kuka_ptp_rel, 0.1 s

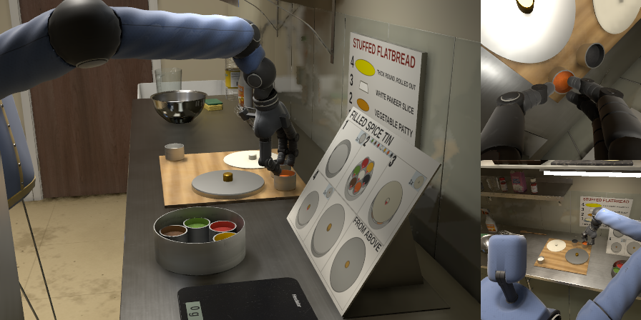R joints 112 20 -107 89 -59 17 102, 884 70 85, 17 32 -93, 44 82 36, 21, tips 0 -22 176, 15 21 178, -15 21 178. Torso joints 583. Base. Camera 982 -1384 560, -13 94 -30, 99 13 -1

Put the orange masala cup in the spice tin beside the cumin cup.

PTP_REL {A1 -0.39, A2 0.19, A3 -0.03, A4 0.30, A5 0.17, A6 -0.45, A7 0.00}
GRIP(21.1)
